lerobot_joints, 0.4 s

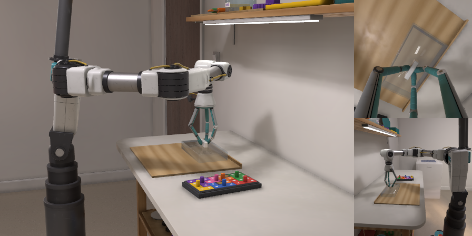R joints 98 33 -89 89 -90 91 -133, 576 -75 57, 0 1 -100, 99 15 0, 6, tips 0 -15 197, 4 5 197, -4 5 196. Torso joints 250. Camera 202 -1790 506, 15 97 -19, 99 -15 -1
{"j1.pos": 98.0, "j2.pos": 33.3, "j3.pos": -88.6, "j4.pos": 88.9, "j5.pos": -89.9, "j6.pos": 91.3, "j7.pos": -132.7, "grip.pos": 4, "thumb_x.pos": 0.0, "thumb_y.pos": -15.4, "thumb_z.pos": 197.2, "index_x.pos": 3.6, "index_y.pos": 5.3, "index_z.pos": 196.5, "middle_x.pos": -4.2, "middle_y.pos": 5.2, "middle_z.pos": 196.3, "t1.pos": 249.8}

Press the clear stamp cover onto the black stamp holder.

{"j1.pos": 99.8, "j2.pos": 34.4, "j3.pos": -87.7, "j4.pos": 89.3, "j5.pos": -88.4, "j6.pos": 93.5, "j7.pos": -130.8, "grip.pos": 15, "thumb_x.pos": 0.0, "thumb_y.pos": 11.7, "thumb_z.pos": 186.5, "index_x.pos": -16.3, "index_y.pos": -17.9, "index_z.pos": 183.2, "middle_x.pos": 15.3, "middle_y.pos": -17.0, "middle_z.pos": 183.9, "t1.pos": 249.9}
